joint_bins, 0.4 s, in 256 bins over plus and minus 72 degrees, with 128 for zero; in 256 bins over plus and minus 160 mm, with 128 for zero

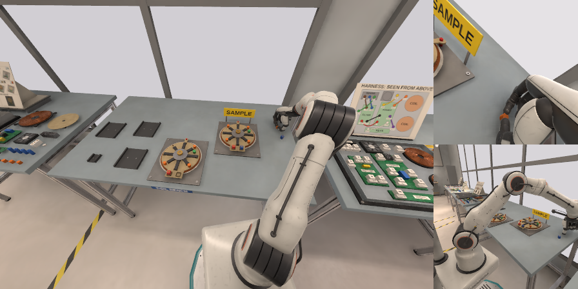R joints 37 37 79 24 45 -73, 696 -360 3, 0 0 -100, 100 1 0, 0, tips 24 50 154, 27 80 157, 9 61 94, -14 58 84, -30 58 76. Torso joints 424. Base. Head -8 47. Camera 21 144 631, 68 -9 -73, -14 -99 0

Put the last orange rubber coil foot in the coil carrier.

126 123 132 126 128 133 0 128 128 128 128 128 128 128 129 126 127 129 126 128 129 126 128 128 128 128 128 128
